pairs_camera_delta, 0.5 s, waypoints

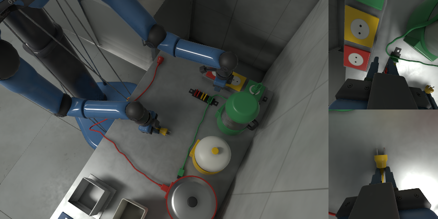R -36 93 1195, 36 39 85, -29 91 -30, 16. L 254 -111 1186, 3 33 94, -37 88 -30, 28. Base. Camera 1174, -4 -33 -94

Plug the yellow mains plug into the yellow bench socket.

R: position x=-91 y=-43 z=+16 rotation rx=+17.5 ry=+11.7 rz=+12.1 | L: position x=+0 y=+0 z=+0 | base forward=+0 left=+0 turn_left=+0.0
